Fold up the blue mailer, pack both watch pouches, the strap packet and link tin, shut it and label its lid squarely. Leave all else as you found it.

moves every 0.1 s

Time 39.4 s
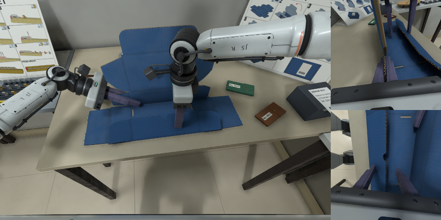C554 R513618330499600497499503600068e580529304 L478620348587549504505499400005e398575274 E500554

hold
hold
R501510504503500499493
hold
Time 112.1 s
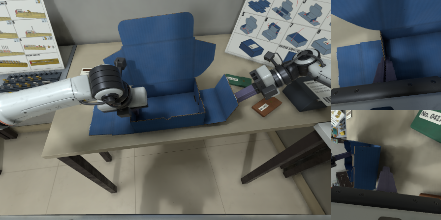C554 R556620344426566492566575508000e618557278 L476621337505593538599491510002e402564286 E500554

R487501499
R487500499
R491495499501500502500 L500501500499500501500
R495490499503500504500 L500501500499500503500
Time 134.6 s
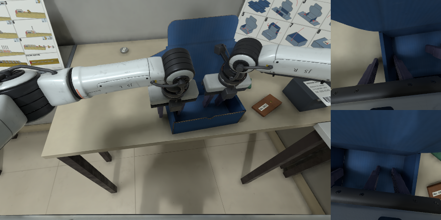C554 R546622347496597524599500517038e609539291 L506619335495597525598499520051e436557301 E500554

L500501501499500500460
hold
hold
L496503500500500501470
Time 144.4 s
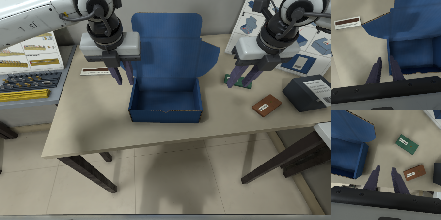C554 R561593344498597524600500506043e620528280 L470592345499597524600500504026e404536295 E500554

R524508501501519499517 L476496480498500500500
R525508502501519500500 L476496480497500500500
R525509501501518500506 L475497480
R525509501501518499500 L476497481498500500500
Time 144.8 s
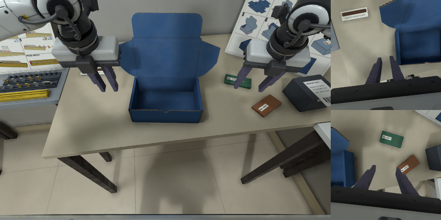C554 R572597345506597525597500478066e623529277 L459590336499598521600500504026e394536287 E500554

R524508502501518499506 L476497481497500500500
R524508502501518499500 L476497480497500500500
R524508501501518499505 L475496480498500500500
R524508501501518499500 L475496481498500500500e480494478
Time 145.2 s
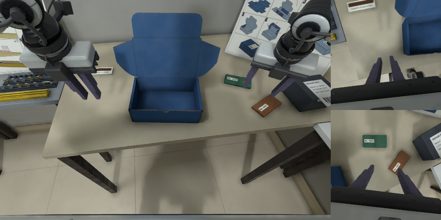C554 R583601346514596524587499452077e625531275 L448588327500598518600499504026e384536278 E500554

R525508501501518499506e502499497 L476497481497500500500
R525508502501518499500 L476497480497500500500
R524508502502519499500 L476496480498500500500
R524509501501519499500 L476497480498500500500
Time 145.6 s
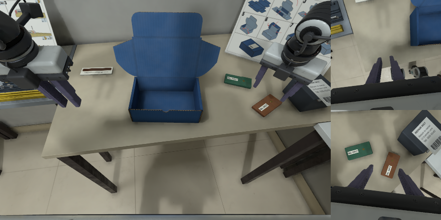C554 R594604347522595521570500429083e626531274 L438586318500599515600499504026e376533267 E500554

R522508501501517500500 L477497482497500501500
R513505501501510500500 L486498489
L496499497
R501500500 L500500500500500500500
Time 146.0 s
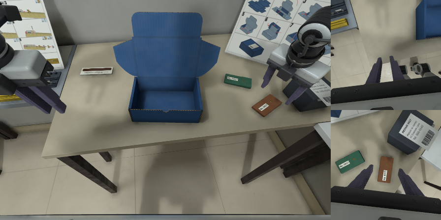C554 R600606347525595518557500418083e626532274 L431585313500599513600500504026e373533260 E500554

hold
R500502500
R499515500
R499529499500500499500
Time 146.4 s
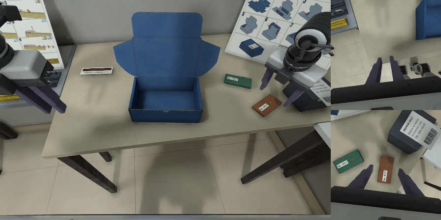C554 R600611347525595518558500418083e626533274 L431585313500599513600500504026e373533260 E500554

R499528499
R499521500
R500516500
R500514500
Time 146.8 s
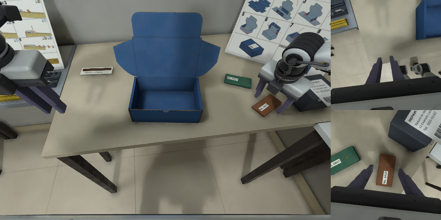C554 R600620347526595518558500418083e625537275 L431585313500599513600500504026e373533260 E500554

R500508500
hold
hold
R500500500500499500460
R500500500500500500460
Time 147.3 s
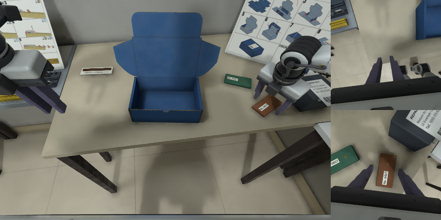C554 R599621347526595518558500419083e624538275 L431585313500599513600500504026e373533260 E500554

R500500500500500500460
hold
R500500500500500500460
R500500500500500500490
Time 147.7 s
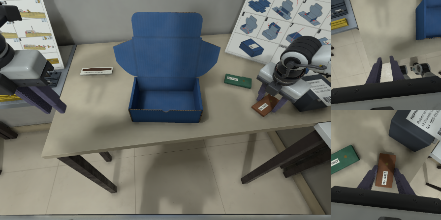C554 R599621347526595518558500418055e624538275 L431585313500599513600500504026e373533260 E500554

R500497500500500500490
R500492499500500500490
R500483500
R500475500
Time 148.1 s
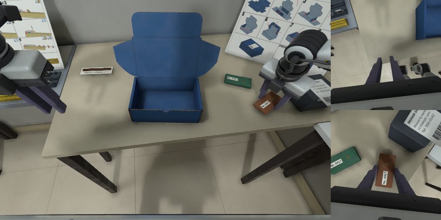C554 R599616347526595518558500419055e625537275 L431585313500599513600500504026e373533260 E500554

R500469500
R500466500e502485498 Le500500501
R500474500
R500488500
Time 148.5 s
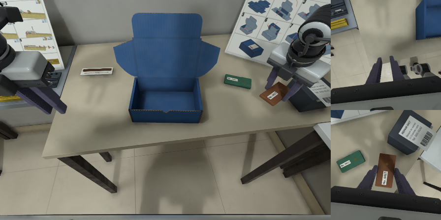C554 R600605347526595518558500419055e626532274 L431586313500599513600500504026e373533260 E500554

hold
hold
R478494499500494500500
R458489497500487500500
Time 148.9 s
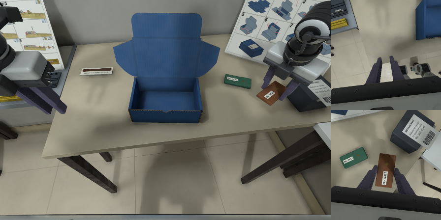C554 R593603346524595520563500423055e625531275 L431586313500599513600500504026e372533260 E500554

R451486496500484500500
R451487496500484500500
R451488496500485500500
R451488496500485500500e483491517
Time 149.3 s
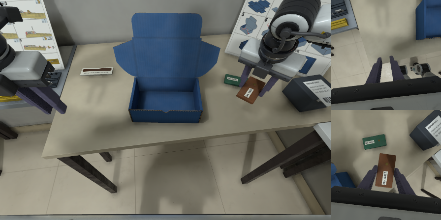C554 R571597344519595525580500440055e619530281 L431586313500599513600500504026e373533260 E500554

R451488496499484501500
R451489496499484501500
R450491498500485500500
R450494501500485500500
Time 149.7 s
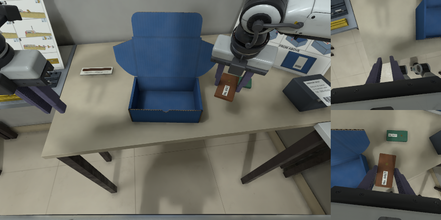C554 R549592343513595528592499461055e610526290 L431585313500599513600500504026e373533260 E500554

R450496503500484501500
R449499503500484501500
R449501504500484501500e467496517
R451504504501485501500e470499514
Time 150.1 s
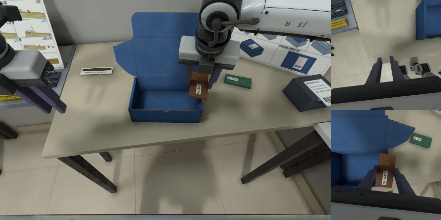C554 R527592344505595530599500484055e596525298 L431585313500599513600500504026e373533260 E500554

R460517504501487501500
R472533503500490500500
R486543503500493500500
R496546502501496501500
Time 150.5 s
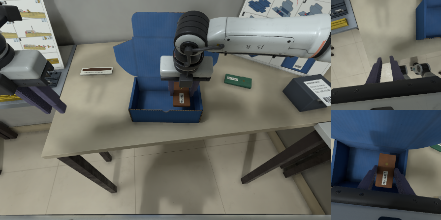C554 R516607346501595531600499498055e586532302 L431585313500599513600500504026e373533260 E500554

R500538501
R501528500500499500500
R500520500
R500515500
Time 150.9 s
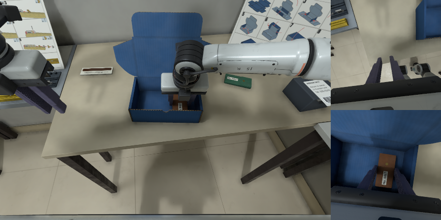C554 R516619346501595531600500499055e586539302 L431585313500599513600500504026e373533260 E500554

R501508500
hold
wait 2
R500500500500500500514
hold
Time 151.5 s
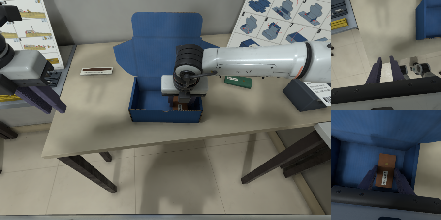C554 R516620346500595531600500499055e586540302 L431585313500599513600500504026e373533260 E500554

hold
hold
hold
hold
R500496500
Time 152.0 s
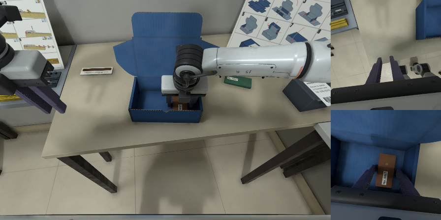C554 R516620346500595531600500499069e586540302 L431585313500599513600500504026e373533260 E500554

R500489500
R500480500
R500472500
R500466500e503480500
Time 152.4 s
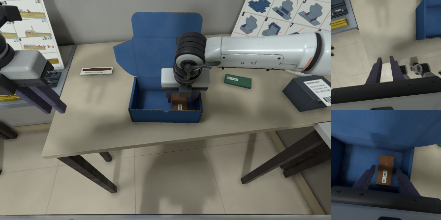C554 R516612346500595531600500499069e587536302 L431585313500599513600500504026e373533260 E500554

R500462500e503477499
R500460499
R500460499
R500468500
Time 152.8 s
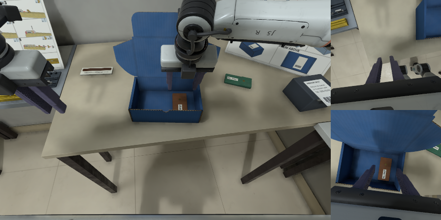C554 R516595346500595531600500499069e588527301 L431585313500599513600500504026e373533260 E500554

R500485501
hold
R500501500
hold
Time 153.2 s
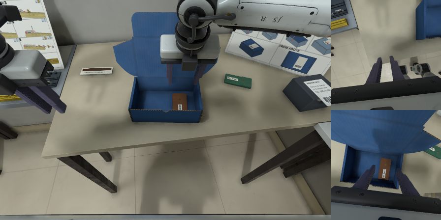C554 R516591346500595531600500499069e587525301 L431585313500599513600500504026e373533260 E500554

hold
R500500498 B502500500
R500500496 B504500500
R500500494 B506500500
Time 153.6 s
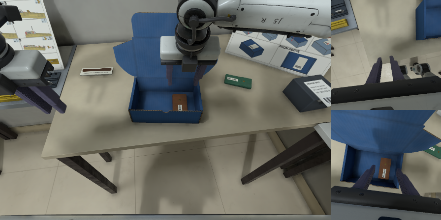C554 R516591345500595531600500499069e588525301 L431585313500599513600500504026e373533260 E500554

R501500492 B508500500
R500500490 B510500500
R500500489 B512500500
R500500488 B513500500
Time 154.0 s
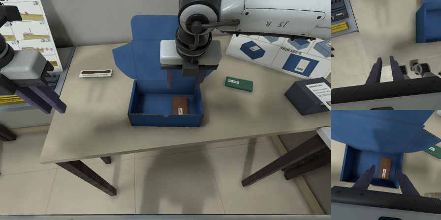C554 R516591340500595531600500499069e589525301 L431585313500599513600500504026e373533260 E500554

R500500487 B514500500
R500500485 B515500500
R500500484 B515500500
R500501485 B515500500
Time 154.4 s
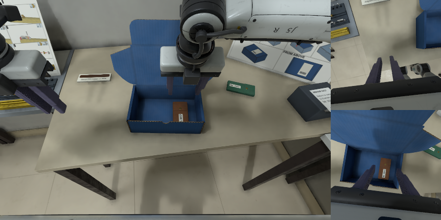C554 R516591334500595531600500499069e590524300 L431585313500599513600500504026e373533260 E500554

R500500485 B515500500
R500500485 B515500500
R500500485 B515500500
R500500486 B514500500
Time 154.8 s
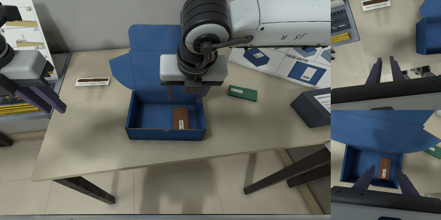C554 R516591327500595531600500499069e591524300 L431585313500599513600500504026e373533260 E500554

R500500488 B512500500
R500500489 B511500500
R500500490 B509500500
R500501493 B508500500
